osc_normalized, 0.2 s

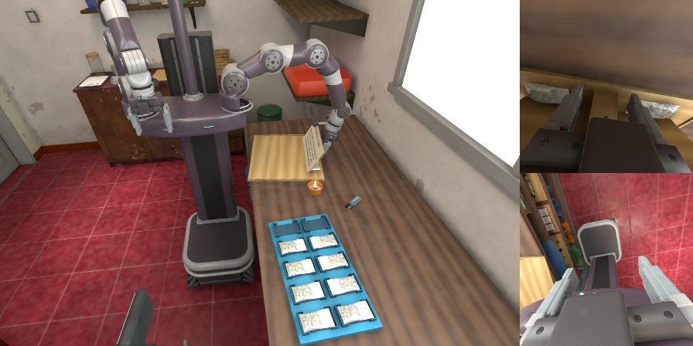R 261 -98 324, 0 0 -100, 0 -100 0, 94. L 54 556 35, -5 -34 -94, 99 -15 0, 70. Base. Camera 1154 197 785, -79 5 -61, 10 99 -4

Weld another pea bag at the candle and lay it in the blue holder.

[0.000, 0.000, 0.000, 0.000, 0.000, 0.000, -1.00, 0.041, 0.052, 0.052, 0.107, -0.014, 0.000, -0.50, 0.000, 0.000, 0.000]
